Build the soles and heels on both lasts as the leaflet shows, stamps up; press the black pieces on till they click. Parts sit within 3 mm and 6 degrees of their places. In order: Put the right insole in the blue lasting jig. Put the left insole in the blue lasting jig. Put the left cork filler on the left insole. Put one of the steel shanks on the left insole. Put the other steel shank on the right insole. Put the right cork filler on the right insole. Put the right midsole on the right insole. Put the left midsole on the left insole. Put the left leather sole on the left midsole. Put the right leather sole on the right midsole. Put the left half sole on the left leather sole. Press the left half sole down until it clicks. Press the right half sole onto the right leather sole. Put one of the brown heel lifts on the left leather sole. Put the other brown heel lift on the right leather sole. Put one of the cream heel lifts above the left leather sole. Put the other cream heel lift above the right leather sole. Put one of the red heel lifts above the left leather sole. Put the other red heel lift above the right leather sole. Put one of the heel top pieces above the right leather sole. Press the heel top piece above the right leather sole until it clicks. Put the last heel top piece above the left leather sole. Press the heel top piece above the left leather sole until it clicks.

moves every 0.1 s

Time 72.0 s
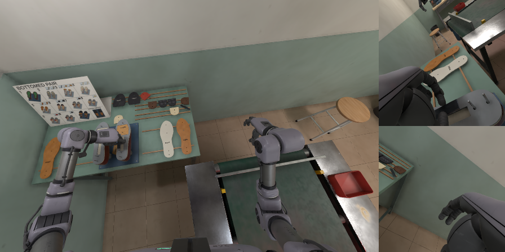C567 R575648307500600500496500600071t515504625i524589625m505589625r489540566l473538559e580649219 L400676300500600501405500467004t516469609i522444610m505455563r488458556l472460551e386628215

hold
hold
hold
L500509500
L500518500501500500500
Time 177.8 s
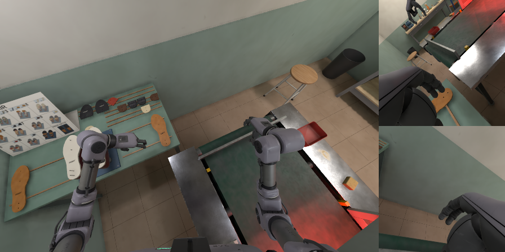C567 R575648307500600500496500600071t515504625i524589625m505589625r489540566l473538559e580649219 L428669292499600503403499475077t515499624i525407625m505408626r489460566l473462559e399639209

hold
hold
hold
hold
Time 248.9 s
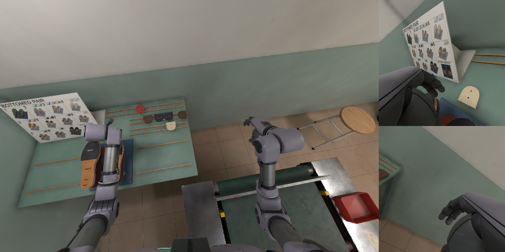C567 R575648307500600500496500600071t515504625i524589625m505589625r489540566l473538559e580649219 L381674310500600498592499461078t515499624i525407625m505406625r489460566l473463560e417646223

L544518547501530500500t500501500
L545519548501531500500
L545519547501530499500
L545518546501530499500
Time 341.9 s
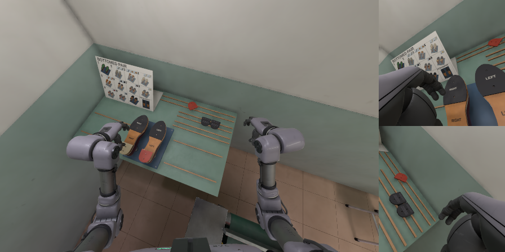C567 R575648307500600500496500600071t515504625i524589625m505589625r489540566l473538559e583649215 L420648301500600500504500400063t515493624i524414625m505414625r489460566l473462559e425649212

B537553568
B538555570
B538556571
B537554568
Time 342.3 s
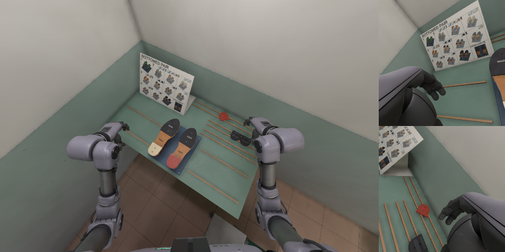C567 R575648307500600500496500600071t515504625i524589625m505589625r489540566l473538559e583649215 L420648301500600501504501400063t515493624i524414625m505414625r489460566l473462559e425649212

B533549561
B529542554
B524535545
B519525534
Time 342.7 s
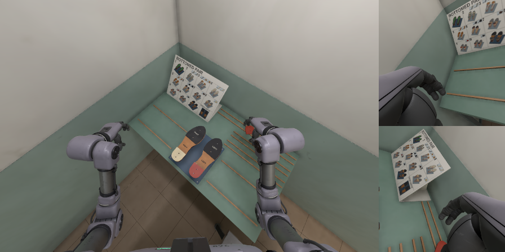C567 R575648307500600500496500600071t515504625i524589625m505589625r489540566l473538559e582649217 L420648301500600501504501400063t515493624i524414625m505414625r489460566l473462559e423649212

B512516521
hold
hold
hold
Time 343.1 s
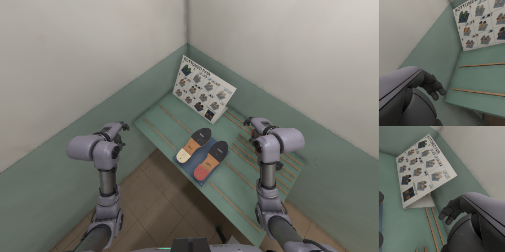C567 R575648307500600500496500600071t515504625i524589625m505589625r489540566l473538559e580649219 L420648301500600500504500400063t515493624i524414625m505414625r489460566l473462559e422649213

hold
hold
hold
hold
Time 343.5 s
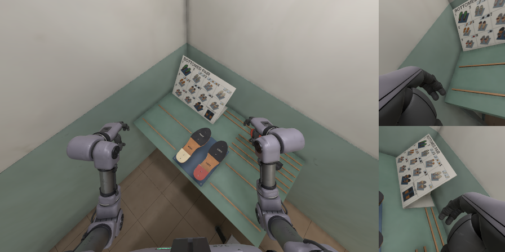C567 R575648307500600500496500600071t515504625i524589625m505589625r489540566l473538559e580649219 L420648301500600500504500400063t515493624i524414625m505414625r489460566l473462559e422649213

R506507503500507500500i500498500m500498500
R513516506500514500500t500503500i500495500m500495500
R521527508500523500500m500495500
R527533510500529500500t500503500i500496500m500496500
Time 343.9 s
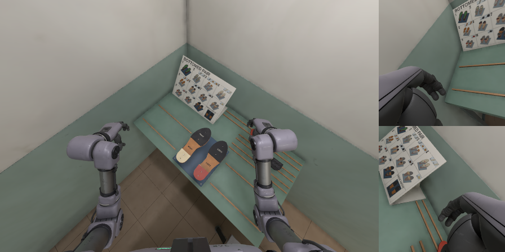C567 R581656310499600500521500598064t515506625i524585625m505585625r489540566l473538559e578650217 L420648301500600500504500400063t515493624i524414625m505414625r489460566l473462559e422649213

R529536512500532499500t500503500
R530537513500533499500t500503500
R530538514500534499500t500504500i500497500m500497500
R531539513500535499500t501518498i499490499m500490498r500500498l500500498
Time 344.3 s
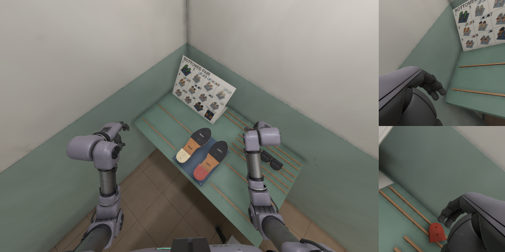C567 R594672315499600499563501577057t515510625i524582625m505582625r489540566l473538559e573651219 L420648301500600500504500400063t515493624i524414625m505414625r489460566l473462559e422649213

R530537513501534499500t500501500i500501500m500501500r500500501l500500501
R531538513501535499500i500503500r500500501l500500501
R531537514500534499500m500506501r500500501
R531537514500534499500
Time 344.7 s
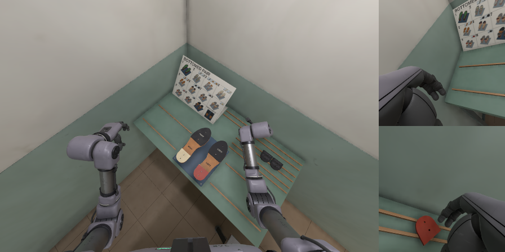C567 R607688320499600500592501539057t515511625i524583625m505583625r489540566l473538560e572649228 L420648301500600500504500400063t515493624i524414625m505414625r489460566l473462559e422649213

R528534512500531499500i500501500
R524530510500527499500
R518522508500520499500
R512513506500513499500
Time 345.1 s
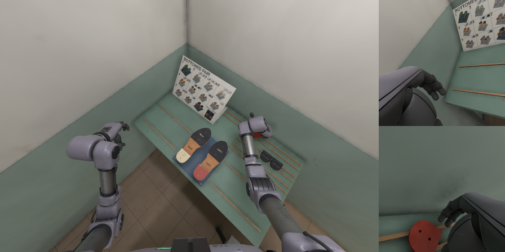C567 R616699324500600500600500505058t515510625i524583625m505584625r489540566l473538560e573644242 L420648301500600500504500400063t515493624i524414625m505414625r489460566l473462559e422649212

R506507502500507500500
hold
hold
hold
R500507501500500499500
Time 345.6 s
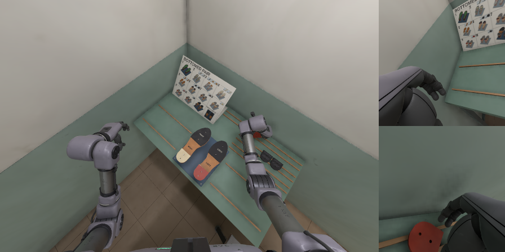C567 R617700325500600500600500501058t515510625i524583625m505584625r489540566l473538560e573643245 L420648301500600500504500400063t515493624i524414625m505414625r489460566l473462559e422649213

R501514501
R500517501
R500514501
R500508501
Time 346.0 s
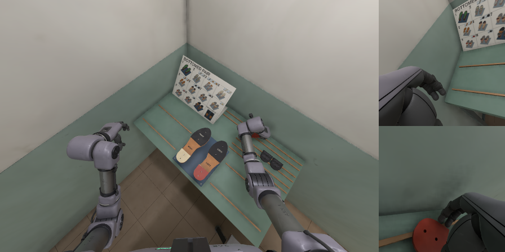C567 R617705325500600500600500501058t515510625i524583625m505584625r489540566l473538560e572643247 L420648301500600500504500400063t515493624i524414625m505414625r489460566l473462559e422649213

hold
R499502499
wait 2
R500502499500500499500t501507500i500496500m500497500r500500499l500500499
Rt501508500m500496500r500500497l500500498
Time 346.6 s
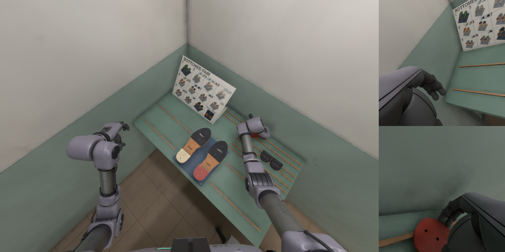C567 R617706325501600500600499501059t514510625i524583625m505584625r489540566l473538560e572642247 L420648301500600500504500400063t515493624i524414625m505414625r489460566l473462559e422649212

Rl500500497
R499502499500500500500t501508500i500497500m500497500r500500497
Rt501509499i500496500m500496499r500501498l500500498
Rt501509499i500496500m500495499r500501498l500501498
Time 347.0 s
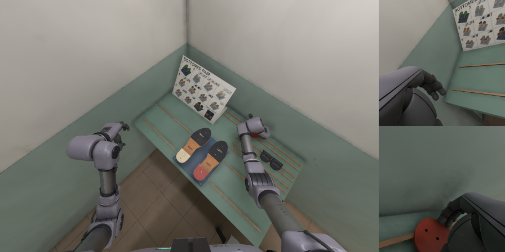C567 R617706326501600500600499501052t515514625i524580625m505582625r489540562l473538557e572643247 L420648301500600500504500400063t515493624i524414625m505414625r489460566l473462559e422649212

Rt501509499i500496500r500501498
Rt501509499m500494499r500501497l500501498
Rt501510499i500496500l500501498
Rt501511499i500495500m500493499r500500498
Rt501512499r500500498l500501498
Rt501514498i500494499m500492499
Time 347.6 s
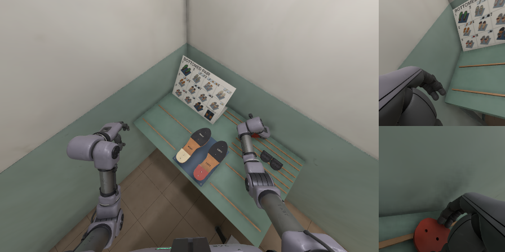C567 R617706326501600500600499501050t515516624i523579626m505582625r488542558l472540552e572643246 L420648301500600500504500400063t515493624i524414625m505414625r489460566l473462559e422649212

hold
Rr500501499l500500499
hold
R499503499
R499502499
hold
R500501499
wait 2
R500500500
hold
R500499500
hold
R500499500
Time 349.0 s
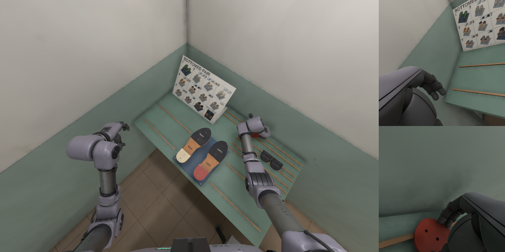C567 R617705326501600500600499501050t514516624i523579625m505582625r488543557l472540551e572642247 L420648301500600500504500400063t515493624i524414625m505414625r489460566l473462559e422649213

R500498500
R499496500500499499500
R495489500500494499500
R489482500500488500500
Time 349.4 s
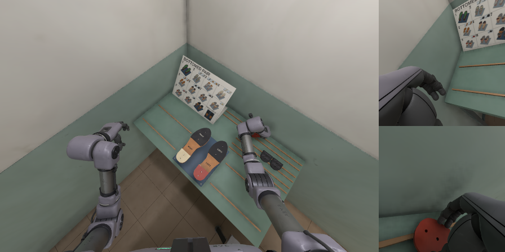C567 R616703326502600500600498505050t514516624i523579625m505582625r488543557l472540551e572643245 L420648301500600500504500400063t515493624i524414625m505414625r489460566l473462559e422649213

R481479498500480501500
R473478497500473501500
R470480496500469500500
R469481497500467500500
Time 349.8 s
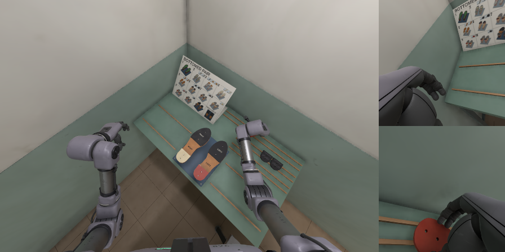C567 R606694325501600501592498539050t514516624i523579625m505582625r488543557l472540551e570648233 L420648301500600500504500400063t515493624i524414625m505414625r489460566l473462559e422649213

R469482498499468500500
R468482498499467501500
R469482498500468501500
R470482497500467501500
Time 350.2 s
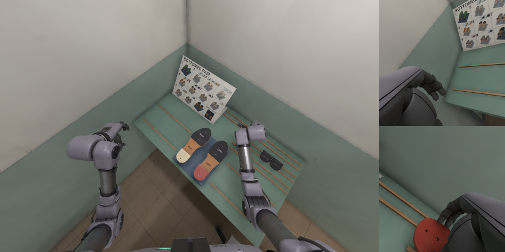C567 R593686324501600500564499577050t514516624i523579625m505582625r488543557l472540551e568651224 L420648301500600500504500400063t515493624i524414625m505414625r489460566l473462559e422649213

R470482497500467500500
R469482498500467501500
R468482498499467501500
R468481498499467501500
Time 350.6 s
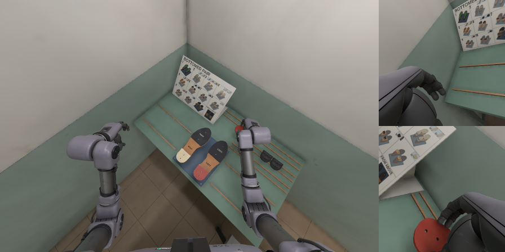C567 R580679322501600501522499598050t514516624i523579625m505582625r488543557l472540551e567651220 L420648301500600500504500400063t515493624i524414625m505414625r489460566l473462559e422649213

R469482497499468501500
R470482497500468501500
R473484498500471501500
R476486499499474501500
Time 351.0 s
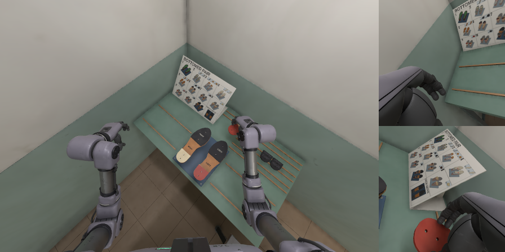C567 R568671321501600501477499597050t514516624i523579625m505582625r488543557l472540551e568651222 L420648301500600500504500400063t515493624i524414625m505414625r489460566l473462559e422649213

R483490499499481501500
R489493499499488501500
R494497500499494501500
hold
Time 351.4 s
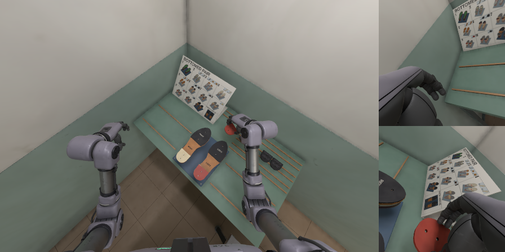C567 R562668321500600500458500591050t514516624i523579625m505582625r488543557l472540551e568650226 L420648301500600500504500400063t515493624i524414625m505414625r489460566l473462559e422649213

hold
hold
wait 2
B497502503
B489507513
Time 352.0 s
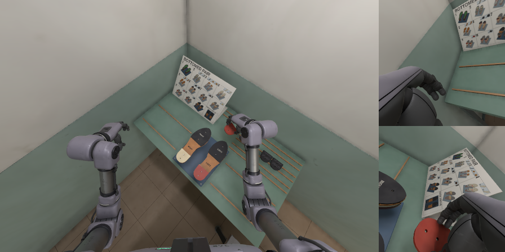C567 R562668321500600500458500591050t514516624i523579625m505582625r488543557l472540551e568650226 L420648301500600500504500400063t515493624i524414625m505414625r489460566l473462559e422649212

B477514528
B465521543
B456527554
B449531562
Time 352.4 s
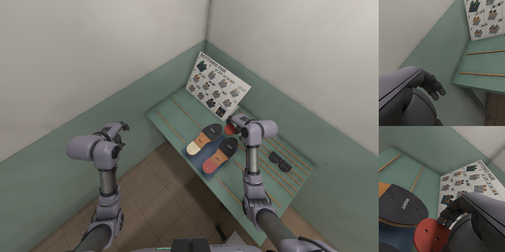C567 R562668321500600500458500591050t514516624i523579625m505582625r488543557l472540551e568650226 L420648301500600500504500400063t515493624i524414625m505414625r489460566l473462559e422649212

B446533565
R500500498 B446533565
B450531561
B457526553
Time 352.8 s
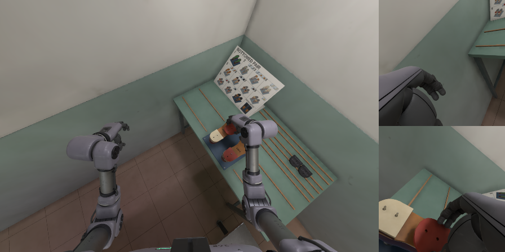C567 R562669320500600500458500591050t514516624i523579625m505582625r488543557l472540551e568650226 L420648301500600500504500400063t515493624i524414625m505414625r489460566l473462559e422649213

B465521543
B476514530
B489507514
hold
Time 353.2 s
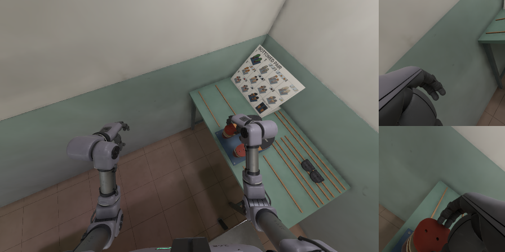C567 R562668320500600500458500591050t514516624i523579625m505582625r488543557l472540551e568650226 L420648301500600500504500400063t515493624i524414625m505414625r489460566l473462559e422649213

hold
hold
hold
hold
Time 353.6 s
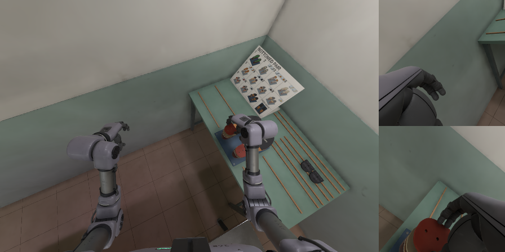C567 R562668321500600500458500591050t514516624i523579625m505582625r488543557l472540551e568650226 L420648301500600500504500400063t515493624i524414625m505414625r489460566l473462559e422649213

hold
R501505499501500500500
R501510497502500500500
R501510497
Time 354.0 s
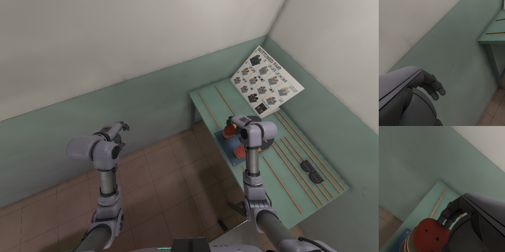C567 R563670320500600501458499591050t514516624i523579625m505582625r488543557l472540551e568651224 L420648301500600500504500400063t515493624i524414625m505414625r489460566l473462559e422649213

R500508499
R500507501
R500508500
hold
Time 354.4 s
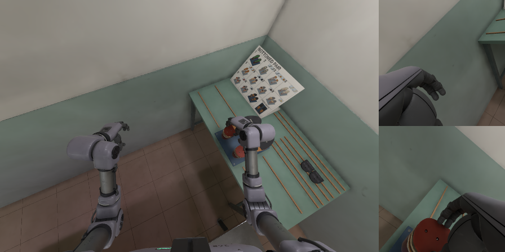C567 R563674320500600502458498591050t514516624i523579625m505582625r488543557l472540551e568651222 L420648301500600500504500400063t515493624i524414625m505414625r489460566l473462559e422649213

hold
R500500500
hold
Rm500492498r500500499
Rt501509499i500497500m500495499r500499501l500500501
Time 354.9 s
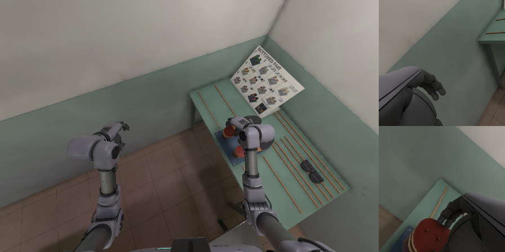C567 R563674320500600502458498591050t514516624i523579625m505582625r488543556l472540551e568651222 L420648301500600500504500400063t515493624i524414625m505414625r489460566l473462559e422649213

Rt501500500i500502500m500500499r500498506l500499504
Rt501493500i501506500m500503500l500499504
Rt501492500i501507500m500504500r500499506l501498506
Rt500493500i500505500r500499505l500499504
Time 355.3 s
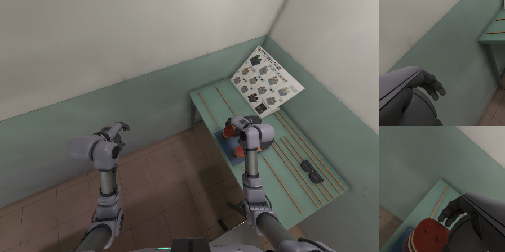C567 R563674320500600502458498591060t515510624i524585625m505585625r489541563l473538557e568651222 L420648301500600500504500400063t515493624i524414625m505414625r489460566l473462559e422649213

Rl500499504
Rt500499500
Rl500500501
R500496500
R500492500
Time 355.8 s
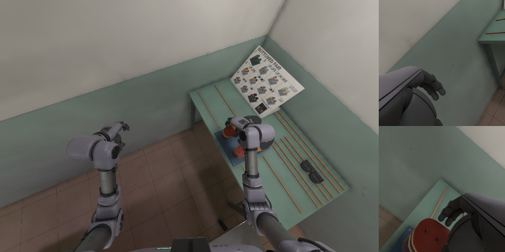C567 R563673320500600502458498591063t515508624i524586625m505586625r489540566l473538560e568651222 L420648301500600500504500400063t515493624i524414625m505414625r489460566l473462559e422649213

R500489501
R500489500
R500492500
hold
